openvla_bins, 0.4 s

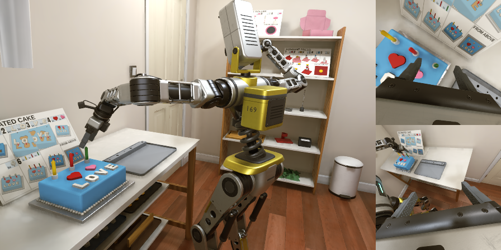R 283 -334 1459, -79 61 1, -15 -21 97, 110. L -414 67 1037, -53 82 23, 2 -25 97, 80. Base. Camera 527, 4 -97 -26

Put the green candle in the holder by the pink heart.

128 128 128 128 128 128 255 168 84 145 127 144 133 186 128 128 128
